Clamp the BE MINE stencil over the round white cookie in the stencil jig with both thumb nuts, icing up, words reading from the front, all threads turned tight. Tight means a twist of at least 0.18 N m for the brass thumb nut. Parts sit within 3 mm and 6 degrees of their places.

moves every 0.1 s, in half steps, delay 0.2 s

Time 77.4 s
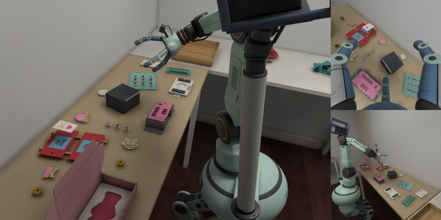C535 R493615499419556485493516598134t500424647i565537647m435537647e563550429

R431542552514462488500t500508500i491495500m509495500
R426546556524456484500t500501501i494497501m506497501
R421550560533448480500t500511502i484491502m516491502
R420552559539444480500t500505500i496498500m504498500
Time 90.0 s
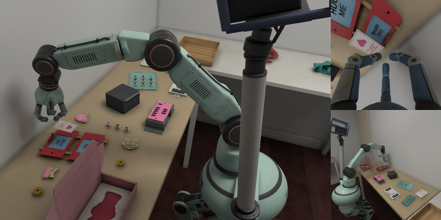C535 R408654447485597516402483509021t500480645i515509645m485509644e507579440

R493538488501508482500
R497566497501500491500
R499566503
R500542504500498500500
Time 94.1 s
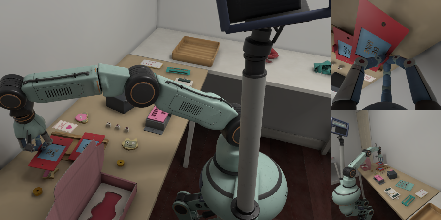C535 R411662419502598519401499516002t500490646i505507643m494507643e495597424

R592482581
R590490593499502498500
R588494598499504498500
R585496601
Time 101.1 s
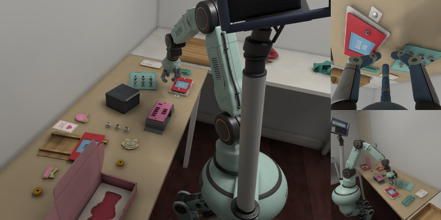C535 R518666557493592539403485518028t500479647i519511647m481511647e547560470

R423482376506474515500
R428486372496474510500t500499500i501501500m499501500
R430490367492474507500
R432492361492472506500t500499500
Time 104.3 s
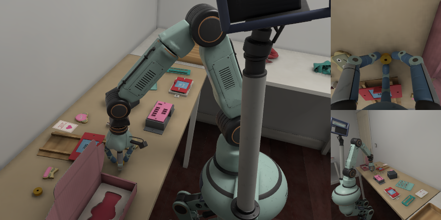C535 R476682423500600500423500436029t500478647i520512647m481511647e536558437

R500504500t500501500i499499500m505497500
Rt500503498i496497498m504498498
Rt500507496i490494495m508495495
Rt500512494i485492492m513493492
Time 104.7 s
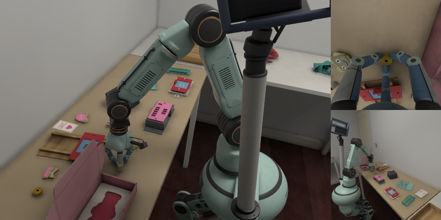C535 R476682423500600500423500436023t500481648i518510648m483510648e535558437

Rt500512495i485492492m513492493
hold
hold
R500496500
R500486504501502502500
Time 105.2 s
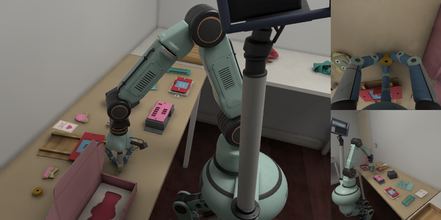C535 R476682423500600500423500436021t500482646i517510646m484509646e535558437

R500460522499504509500
R503434544499504520500
R508424579501502539500
R514430609505498554500
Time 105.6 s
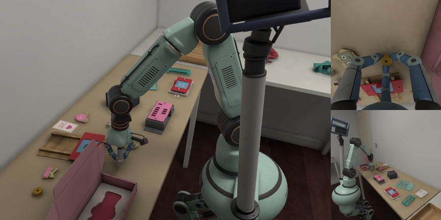C535 R476676426495600500422496437021t500482646i516510646m484509646e539556438

R519444626513494553500
R521456634524494542500
R522468638532494526500
R527474640535494512500
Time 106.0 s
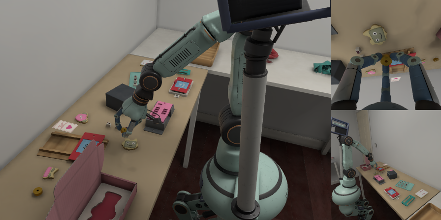C535 R478662449460592504430473434021t500482646i516510646m484509646e566549441

R534480640535496501500
R537484643537496496500
R541488643537496489500
R547490641535494486500
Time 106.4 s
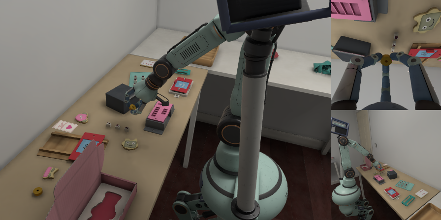C535 R483657479453585523435484426021t500482646i516510646m484509646e574548436

R553492640534494482500
R560496640530494477500
R563498638526494474500
R569500636524492473500
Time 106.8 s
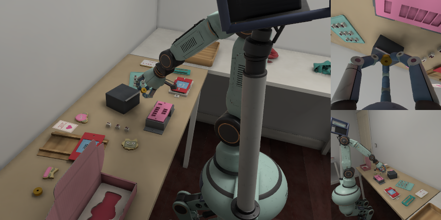C535 R493655509460582541439510421021t500482646i516510646m484509646e568549435

R574504632523490471500
R579506630520490470500i487491493m513493493
R582510626517490467500
R585514623510488466500
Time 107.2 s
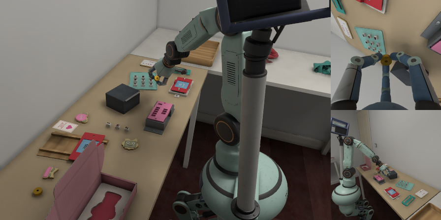C535 R507655537472581552449534421021t500482646i516510646m484509646e559550443

R591516621491486463500
R591520616470486463500
R588526609450482469500
R580530595440480475500
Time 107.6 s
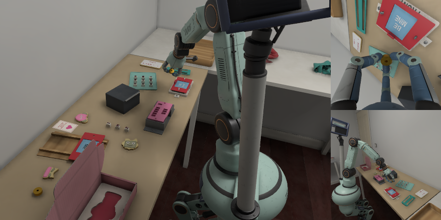C535 R525657563488586549467543416021t500482646i517509646m485509646e553554459

R565536573444482484500
R546538550456486492500
R526530526472492496500
R510518509487496499500
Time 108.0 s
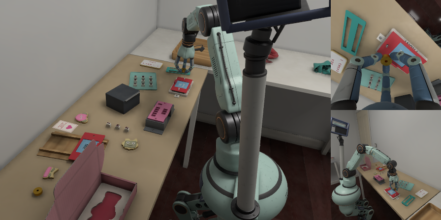C535 R541665580499600509485509402021t500482646i517509646m485509646e552569491

hold
hold
Ri485493493m512492494
hold
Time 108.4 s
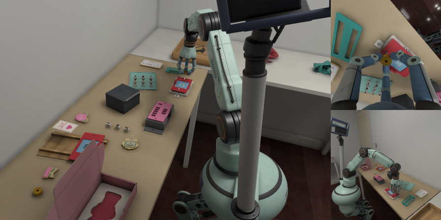C535 R544668582500600500488500401021t500482646i517509646m485509646e553578501

R500502500
hold
R497506499
R497512497
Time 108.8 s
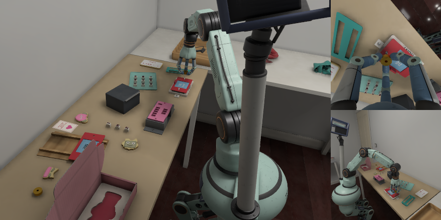C535 R544668582500600500488500401021t500482646i516510646m484509646e553577501

R497518497
R499518498i487491493m513492493
R499516498
R500514500
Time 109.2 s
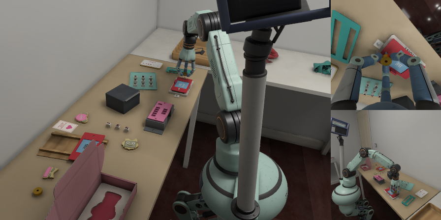C535 R543671582500600500488500401021t500482646i516510646m484509646e553578501

R500512500
R500508500
hold
hold
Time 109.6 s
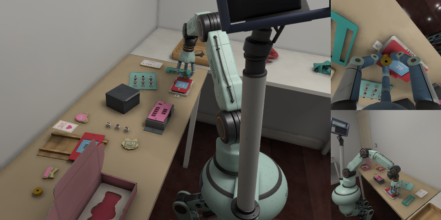C535 R543674582500600500488500401021t500482646i516510646m484509646e553579502

hold
R500506500i487492494
R500510500500508500500t500510495i488493494m512493494
R498508501500550500500
R498502501500596500500t500510496m511493495
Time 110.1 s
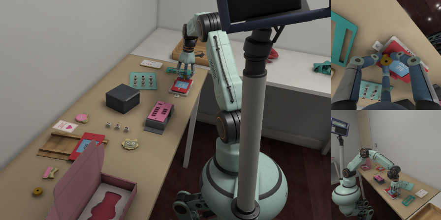C535 R543675582500600500487500401021t500482646i517510646m484509646e553579502

R500500500498616501500t500509496i488494495m510493495
R500500500498618501500m509493495
R500502500500620500500
R499500498500620500500
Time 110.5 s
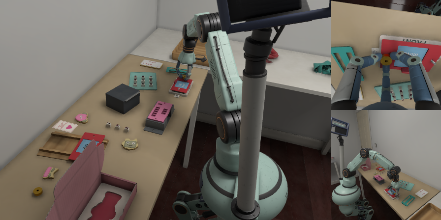C535 R543675582500600500427500432021t500482646i518509647m485509646e553579502

R499500498498620501500
R500502500498620501500
R500500500498620501500
R500500500500620500500
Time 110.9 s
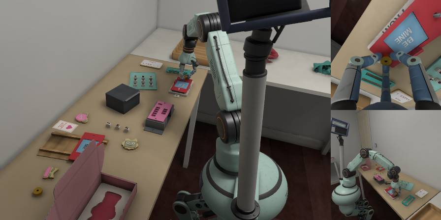C535 R543675582500600500401500515021t500482647i517509647m484509646e553579502

R500502500500622500500
R500500500500622500500
R500500500498620501500
R500500500500620500500
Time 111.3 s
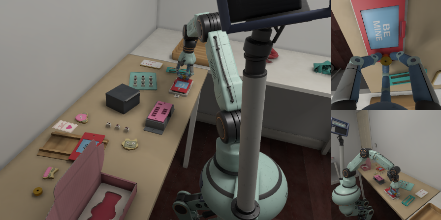C535 R543676582500600500450500587021t500482646i517509647m484509646e553579502

R500500500500620500500
R499500498500620500500
R501500497500620500500
R501500497500620500500
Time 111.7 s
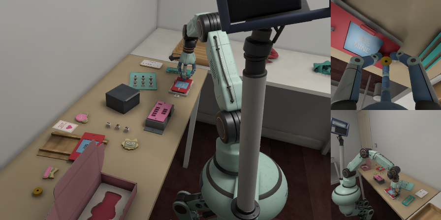C535 R543676581500600500536500593021t500482646i517509647m484509646e553579502

R500500500501620502500
R499500498500622500500
R499500498498620501500i487495494m509492495
R499502498498620501500
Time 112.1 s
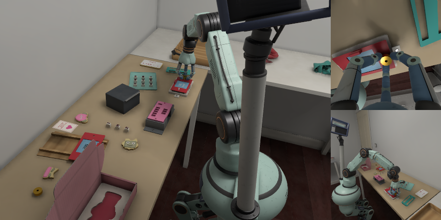C535 R543676581500600501596500529021t500482646i517509647m485509646e553579502

R499500498500620500500
R499500498500620500500t500507497i490496496m506495497
R499500498498622501500t500503499i497499499m502498499
R499500498498614501500t500499500i501501500m499501500
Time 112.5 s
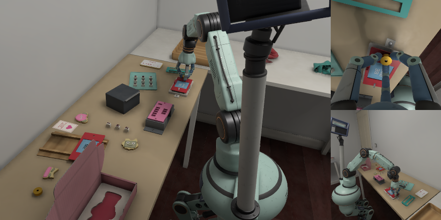C535 R543676581500600500583500444021t500482646i517509647m484509646e553579502

R499502498500570500500t500497500i503502500m497502500
R499502498500524500500t500496500i504503500m496503500
R500500500
hold
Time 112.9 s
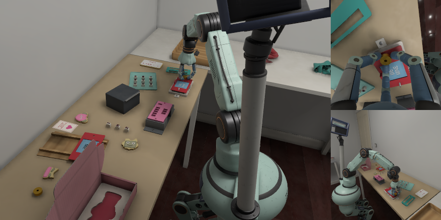C535 R543676581500600500532500405026t500478647i519510647m483510646e553579502

Rm498501500
Rt500499500
R500500500500474500500
R500500500500426500500i499500499
R502500499500392500500
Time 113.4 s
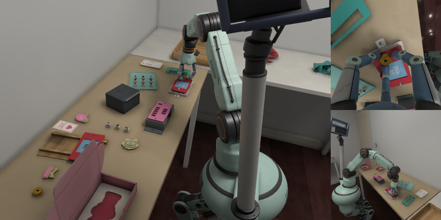C535 R543676581500600500531500405032t500476647i522512647m480512646e553579502

R502500499502382499500
R502498499502380499500
R500498500500380500500
R501500502500380500500
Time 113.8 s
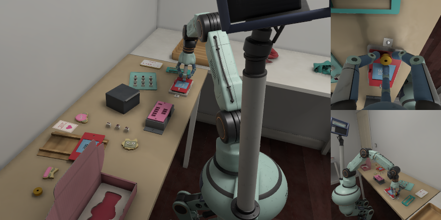C535 R543676581500600500585500447033t500476647i521512646m479512646e553579502

R501500502500380500500
R503500501500382500500
R501500502502380499500
R501500502502380499500
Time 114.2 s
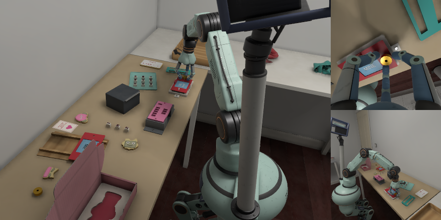C535 R543676581500600500594500534033t500476647i521512646m479512646e553579502

R500498500500380500500
R500498500500380500500
R499500503500380500500
R498500501500380500500
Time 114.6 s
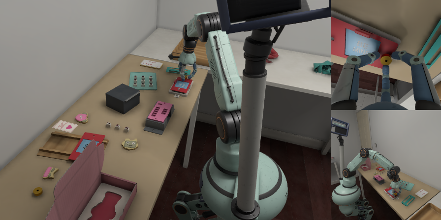C535 R543675581500600500532500595033t500476647i521512646m479512646e553579502

R498500501500378500500
R500500500500380500500
R500500500500380500500
R498500501502380499500
